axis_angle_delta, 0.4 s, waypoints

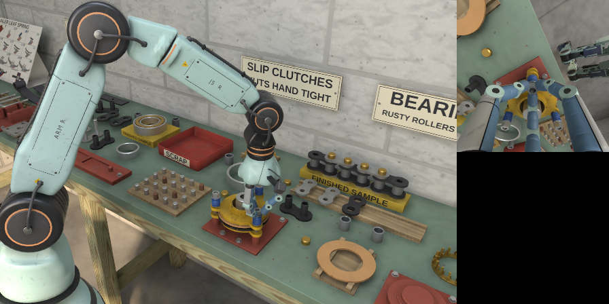R 336 -286 112, -1 0 -100, -51 86 0, 12, tips 0 -15 146, 13 6 146, -12 7 146. Base. Camera -337 -685 707, 71 51 -49, 59 -81 0

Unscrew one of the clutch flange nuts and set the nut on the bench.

position: 0.0 0.0 0.0; rotation: -0.01 0.00 -1.00 49.0; gripper: 2.7; thumb: 0.0 -0.8 0.0; index: 0.7 0.5 0.0; middle: -0.7 0.5 0.0
